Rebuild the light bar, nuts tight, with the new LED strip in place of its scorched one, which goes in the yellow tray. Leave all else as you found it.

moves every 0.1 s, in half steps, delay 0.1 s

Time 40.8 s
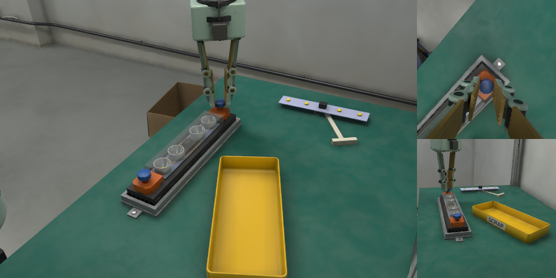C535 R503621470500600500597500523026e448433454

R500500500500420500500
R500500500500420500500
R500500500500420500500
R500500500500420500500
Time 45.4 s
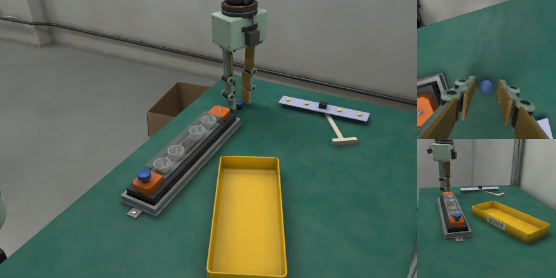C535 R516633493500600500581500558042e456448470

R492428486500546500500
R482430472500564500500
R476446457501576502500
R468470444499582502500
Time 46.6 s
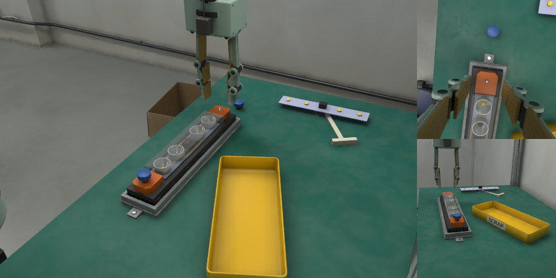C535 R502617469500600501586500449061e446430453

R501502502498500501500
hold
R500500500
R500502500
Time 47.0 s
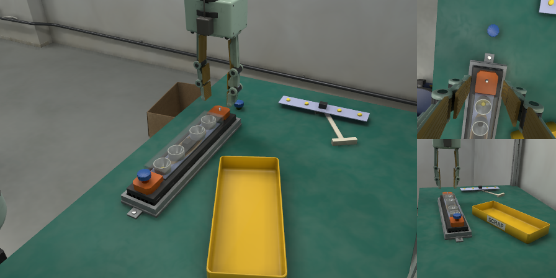C535 R502618469500600500586500449061e446431453

R500522500
R502544501
R502550501
R500540500
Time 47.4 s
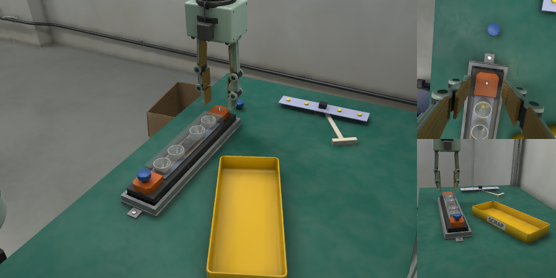C535 R502622469500600500586500449061e449434454

R500520500
hold
hold
R500500500500500500480
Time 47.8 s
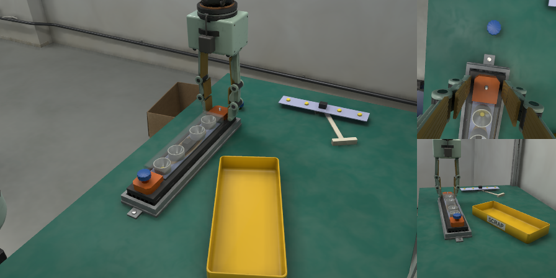C535 R502628469500600500586500449061e452438455

R500500500
hold
hold
hold
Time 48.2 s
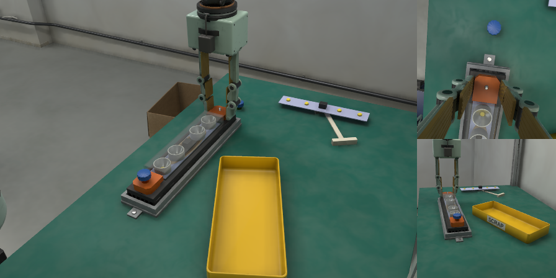C535 R502628469500600500586500449045e452438455

hold
R500500500500500500494
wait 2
R500492500
R500482500
R500466500
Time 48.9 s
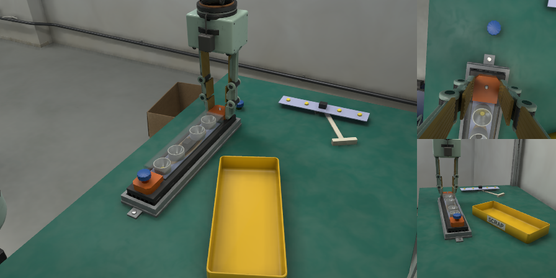C535 R502626469500600500586500449045e451436455

R503456495
R518450474
R536456449
R551474430
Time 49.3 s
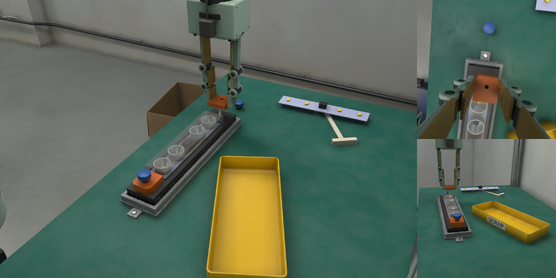C535 R505617466500600500586500449045e447431452

R555494421
R554522423
R544542434
R532558456
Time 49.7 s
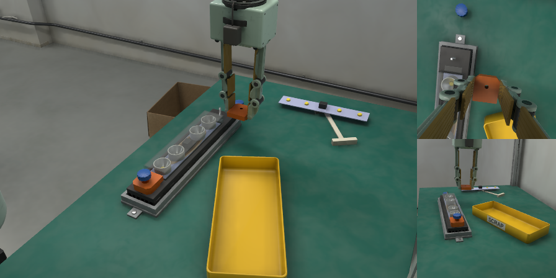C535 R517619448498600501586502449045e454436438

R516558477
R506546492
R501528498
R498512501
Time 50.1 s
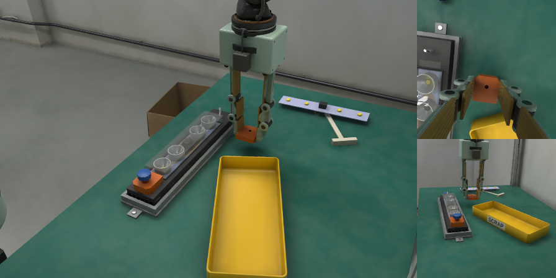C535 R520629444499600500586501449045e460443437

hold
hold
R500500500
R500502500
R500510500
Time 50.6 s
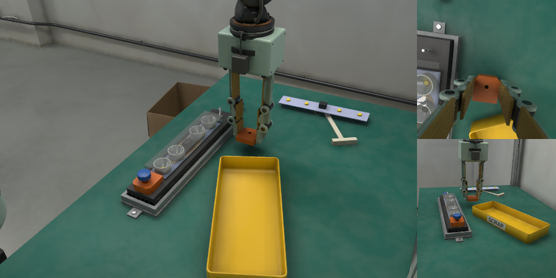C535 R520630444500600500586500449045e460443437

R500520500
R500528500
R500530500
R500524500
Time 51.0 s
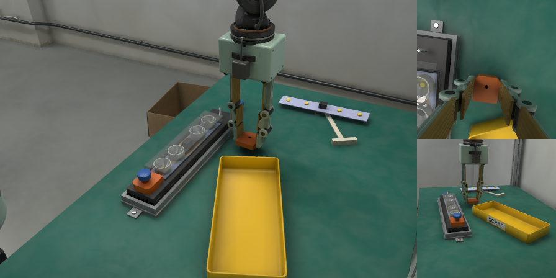C535 R519634444499600500586501449045e464447438

R500514500499500498516
R500506500
hold
hold
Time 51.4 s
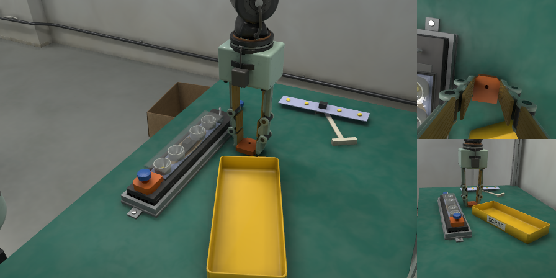C535 R520637445500600500586500449048e464448438

hold
hold
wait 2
R500484500
R500464500500504500481
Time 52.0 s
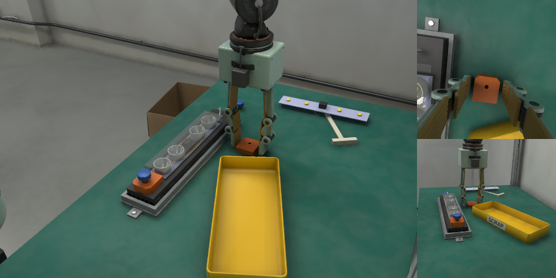C535 R520637444500600500586500449061e464448438

R495436497500520500500
R490420492501540502500
R482426486501558502500
R477444484501572502500
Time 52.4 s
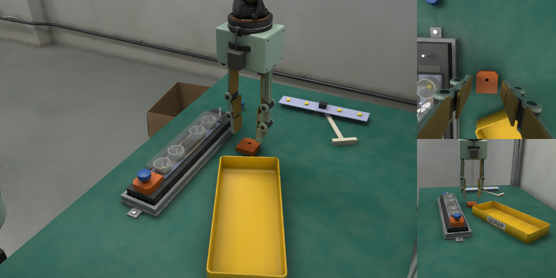C535 R518623443501600500573500432043e455436436

R474458482501578502500
R472464481501580502500
R471472477501580502500
R468478475499580502500
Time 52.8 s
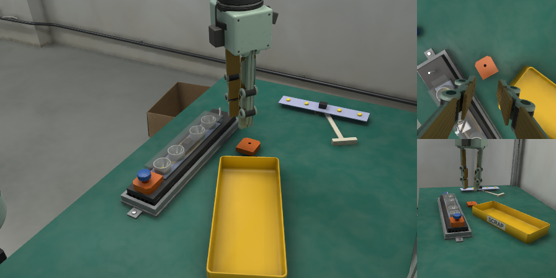C535 R512613439501600501522500403042e447429432

R466480474499578502500
R466484474501578502500
R465488472501578502500
R463490473501580502500
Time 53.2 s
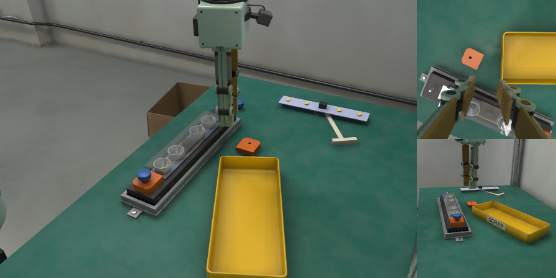C535 R505610433501600501463501407042e442424428

R462490473499580502500
R462494473499578502500
R463498473499578502500
R463496471501580502500
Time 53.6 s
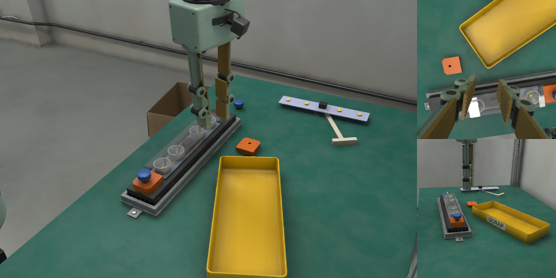C535 R496608428501600500416501445042e438420425

R463498471501578502500
R463500473499578502500
R462500473499580502500
R461500471499580502500
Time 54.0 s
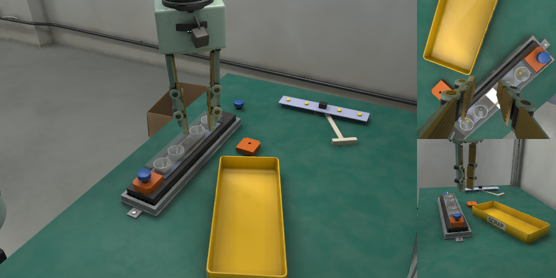C535 R488608421501600500400501503042e434417421

R463500471498578501500
R463502473499578502500
R463502473501578502500
R461502471501580502500
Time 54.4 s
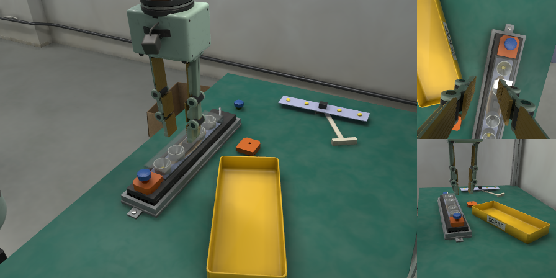C535 R480608415501600500420500560043e432415416

R459502472499580502500
R456504468498578501500
R450508462498568501500
R445510459499556502500
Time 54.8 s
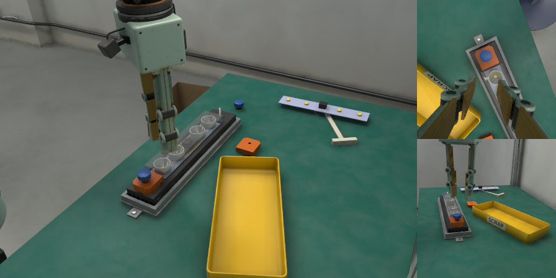C535 R471609408501600500467500595043e429413411

R456514468499536502500
R474518480499516502500
R490512492
hold
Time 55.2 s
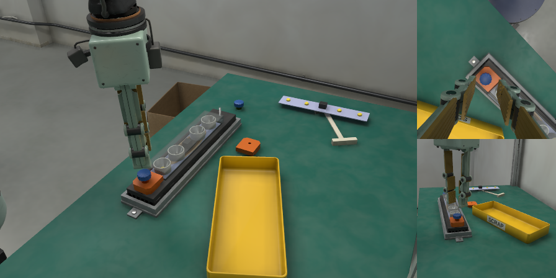C535 R463612402501600500490500600043e429414407

hold
hold
R500524500
R498548501
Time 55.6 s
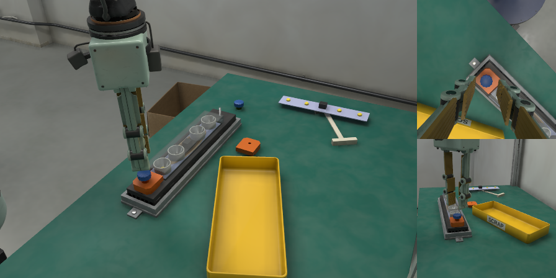C535 R463612402500600500490500599043e431415407

R500550500
R500534500
R500516500
hold
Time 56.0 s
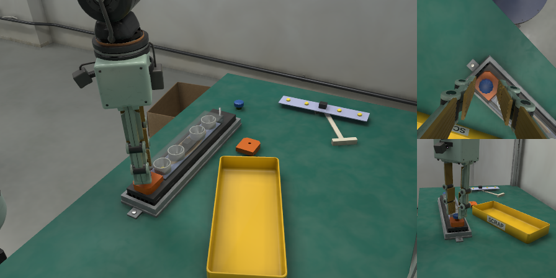C535 R463622402499600500489500599042e439422406

hold
R500500500500500500473
hold
hold
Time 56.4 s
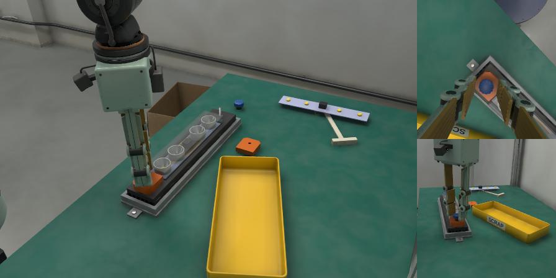C535 R463622402500600500489500599042e439422406

hold
hold
hold
hold
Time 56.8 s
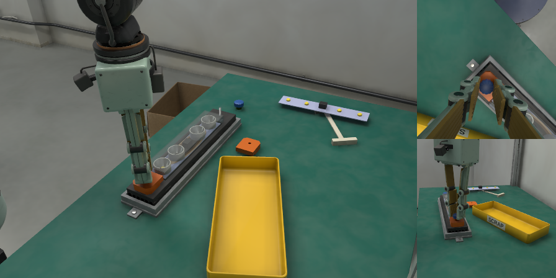C535 R463622402500600500489500599025e439422406

hold
R500500500500466500500
R500500500500432500500
R500500500500420500500
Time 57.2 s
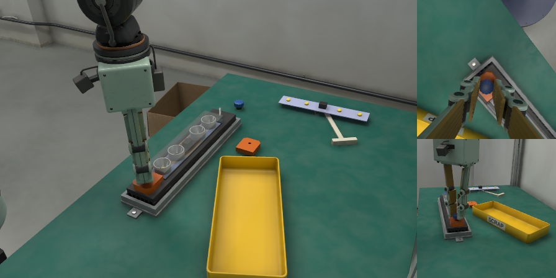C535 R463622402500600500465500594025e439422406

R500500500502420499500
R500500500502420499500
R500500500500416500500
R500500500500420500500
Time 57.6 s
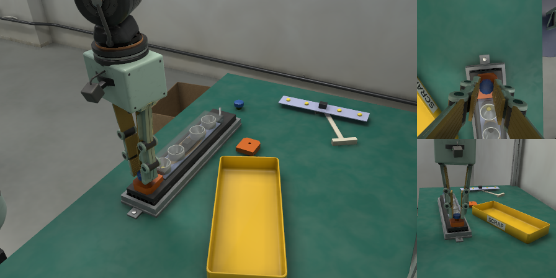C535 R462622402500600500422500563025e439421406

R500500500500422500500
R500500500500420500500
R500500500500420500500
R500500500500420500500
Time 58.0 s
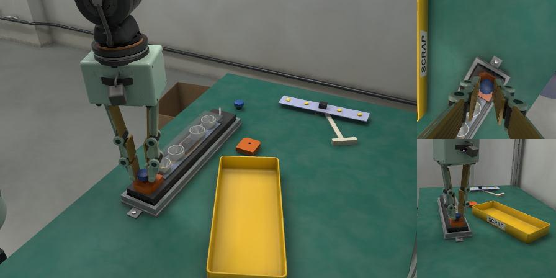C535 R463622402500600500400500500025e439421406

R500500500500420500500
R500500500500420500500
R500500500500420500500
R500500500500422500500
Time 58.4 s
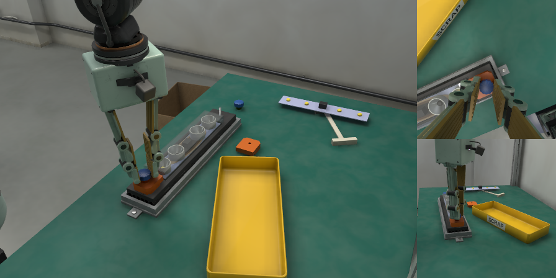C535 R463622402500600500414500448025e439421406

R500500500500422500500
R500500500500420500500
R500500500500420500500
R500500500500420500500
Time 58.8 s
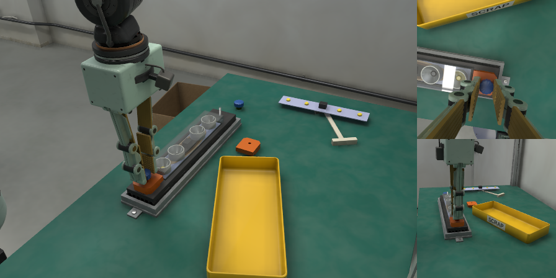C535 R463622402500600500466500406025e439421406

R500500500500420500500
R500500500500422500500
R500500500500422500500
R500500500500420500500
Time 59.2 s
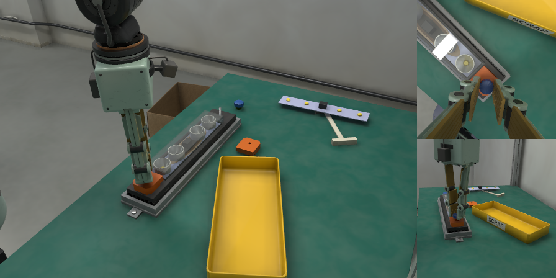C535 R463622402500600500526500403025e439421406

R500500500500420500500
R500500500500422500500
R500500500500420500500
R500500500500420500500
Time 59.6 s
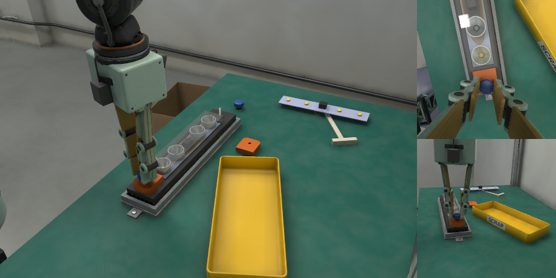C535 R463622402500600500577500436025e439421406

R500500500500420500500
R500500500500422500500
R500500500500422500500
R500500500500420500500
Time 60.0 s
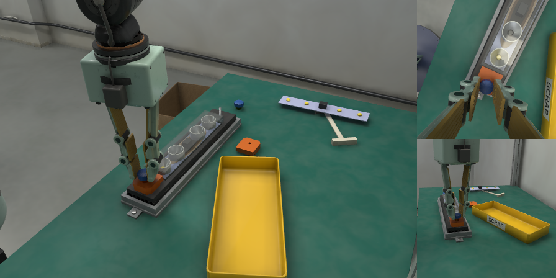C535 R463622402500600500600500491025e439421406

R500500500500420500500
R500500500500422500500
R500500500500420500500
R500500500500420500500
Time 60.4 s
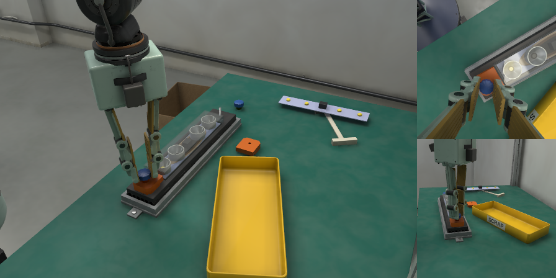C535 R463622402500600500590500543025e439421406

R500500500500422500500
R500500500500422500500
R500500500500430500500
R500500500500460500500
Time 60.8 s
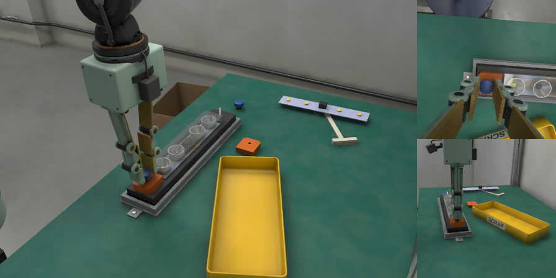C535 R462622402500600500545500589025e439421406

hold
hold
R500500500500500500510
hold
hold
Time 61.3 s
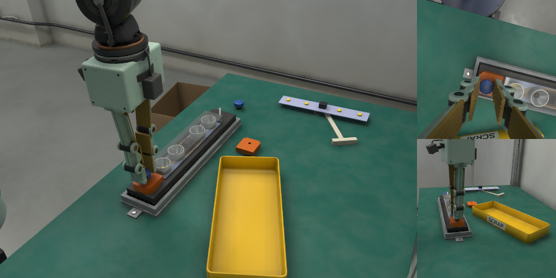C535 R462622402500600500540500591028e439421406

hold
R500500500500502500500
R500500500500524500500
R500500500500558500500
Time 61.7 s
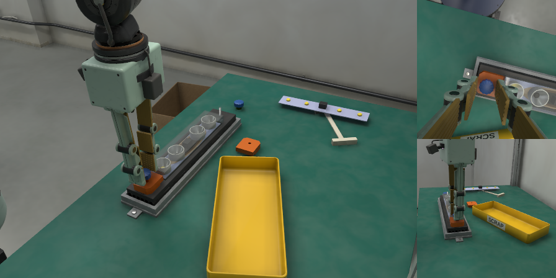C535 R462622402500600500541500591035e439421406

R500500500500576500500
R500500500500580500500
R500500500500580500500
R500500500500582500500
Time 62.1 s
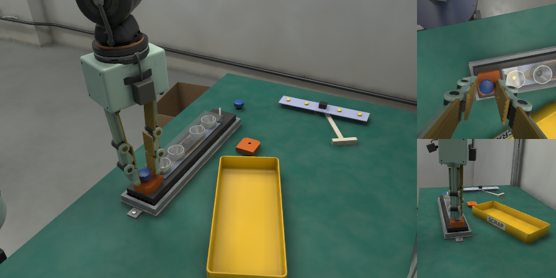C535 R462622402500600500585500553035e439421406

R500500500500582500500
R500500500500580500500
R500500500500580500500
R500500500500580500500
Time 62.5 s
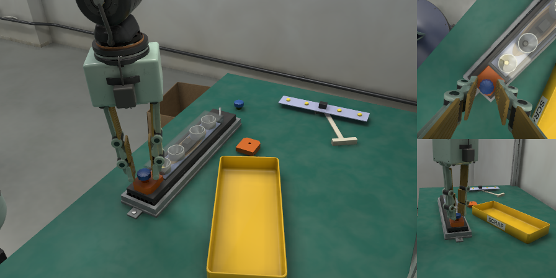C535 R462622402500600500600500494035e439421406

R500500500500580500500
R500500500500580500500
R500500500500580500500
R500500500500580500500
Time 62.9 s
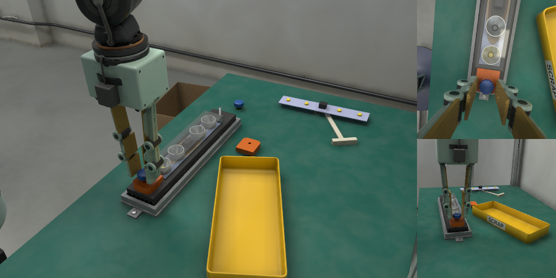C535 R462622402500600500578500437035e439421406

R500500500500580500500
R500500500500582500500
R500500500500580500500
R500500500500580500500
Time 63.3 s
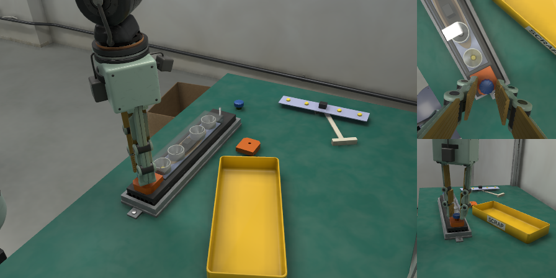C535 R462622402500600500527500404035e439421406

R500500500500580500500
R500500500500580500500
R500500500500580500500
R500500500500580500500
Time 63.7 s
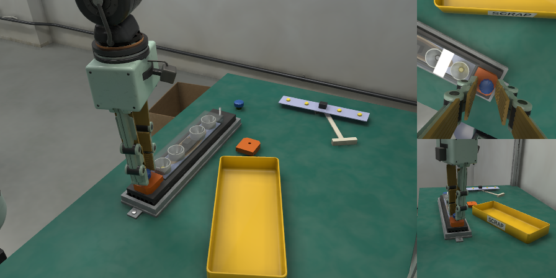C535 R462622402500600500473500404035e439421406

R500500500500580500500
R500500500500580500500
R500500500500580500500
R500500500500580500500
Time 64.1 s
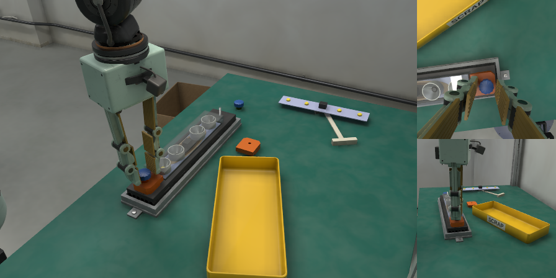C535 R462622402500600500418500443035e439421406

R500500500500580500500
R500500500500580500500
R500500500500580500500
R500500500500582500500
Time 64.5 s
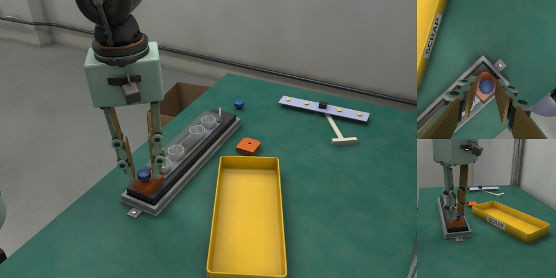C535 R462622402500600500400500501035e439421406

R500500500500582500500
R500500500500580500500
R500500500500566500500
R500500500500536500500
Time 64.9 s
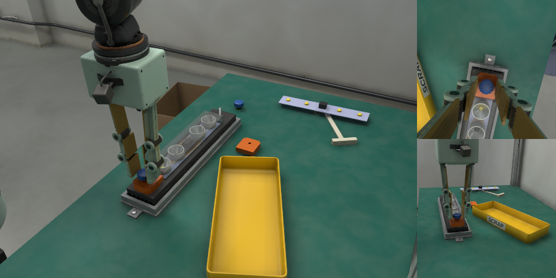C535 R462622402500600500419500558035e439421406

hold
hold
R500500500500498500485
hold
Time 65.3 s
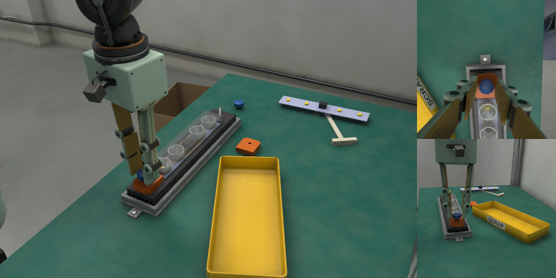C535 R462622402500600500424500566035e439421406

hold
hold
hold
hold
R500500500500488500494
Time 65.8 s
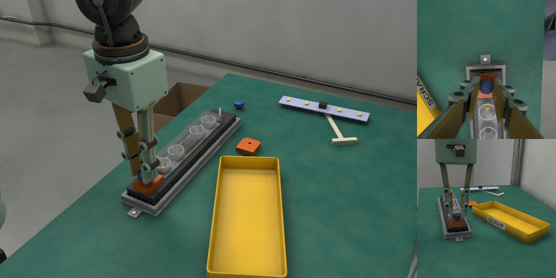C535 R463622402500600500424500565025e439421406

R500500500500456500500
R500500500500430500500
R500500500500420500500
R500500500500418500500
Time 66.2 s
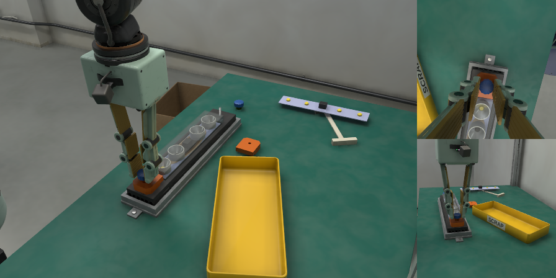C535 R463622402500600500406500533025e439421406

R500500500500420500500
R500500500500420500500
R500500500500420500500
R500500500500420500500
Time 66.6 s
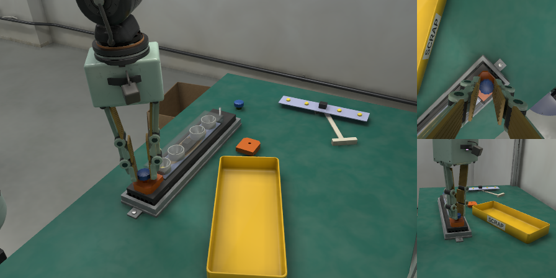C535 R463621402500600500404500472025e439421406

R500500500500420500500
R500500500500418500500
R500500500500418500500
R500500500500420500500
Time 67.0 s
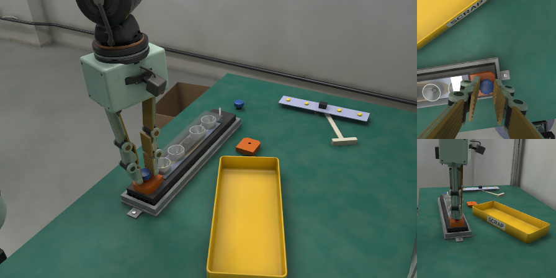C535 R463621402500600500438500421025e439421406

R500500500500420500500
R500500500500420500500
R500500500500420500500
R500500500500420500500
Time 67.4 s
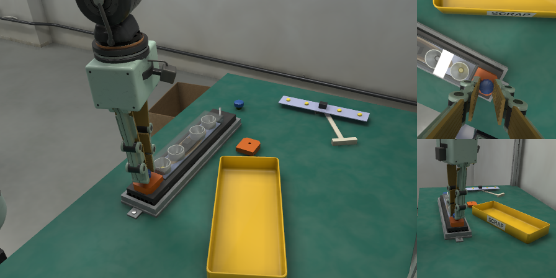C535 R463621402500600500495500400025e439421406

R500500500500418500500
R500500500500420500500
R500500500500420500500
R500500500501420502500
